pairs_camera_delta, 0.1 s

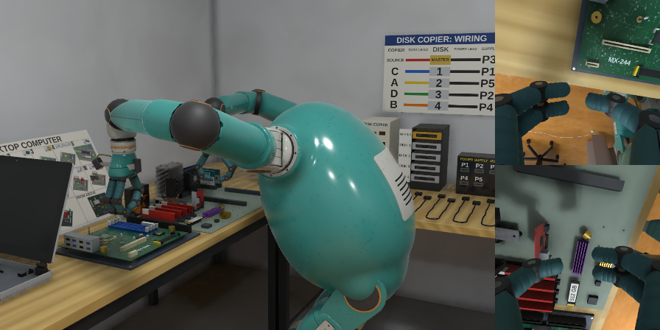R -103 52 1816, 2 98 20, 96 4 -28, 30, tips 0 -24 130, 12 23 131, -12 23 131. L -285 114 1330, 1 98 20, 37 -19 91, 16, tips 0 17 129, 12 -16 131, -12 -16 131. Base. Camera 500, -1 -98 -19

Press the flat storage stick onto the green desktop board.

R: position x=-24 y=+29 z=-47 rotation rx=+0.2 ry=+3.8 rz=+1.2 grip=-1 thumb thumb_x=+0 thumb_y=-1 thumb_z=+0 index index_x=+0 index_y=+0 index_z=+0 middle middle_x=+0 middle_y=+1 middle_z=+0 | L: position x=-11 y=-10 z=-58 rotation rx=+0.0 ry=+2.5 rz=+0.5 thumb thumb_x=+0 thumb_y=+1 thumb_z=+1 index index_x=+0 index_y=+0 index_z=+0 middle middle_x=+0 middle_y=+0 middle_z=+0 | base forward=+0 left=+0 turn_left=+0.0
